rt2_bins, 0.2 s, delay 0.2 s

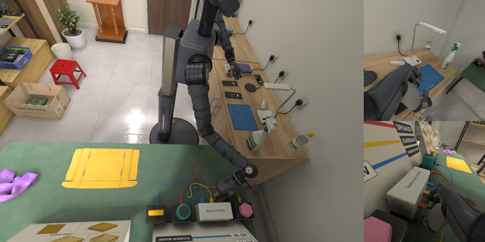R 357 -645 30, 7 -46 -89, -96 -28 7, 4, tips 16 34 106, 18 61 108, 6 45 63, -10 42 56, -22 41 51. L 327 179 160, -9 -76 -64, -99 11 0, 13, tips 18 -27 106, 17 -67 108, 6 -44 74, -10 -40 66, -21 -39 60. Base. Camera 86 -864 917, -3 59 -81, 96 23 13

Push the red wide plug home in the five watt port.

0 128 129 134 122 124 129 220 128 125 129 127 130 128 128 127 132 128 126 130 128 127 130 128 128 128 128 128 128 220 128 128 128 128 128 128 128 128 128 128 128 128 128 128 128 128 128 128
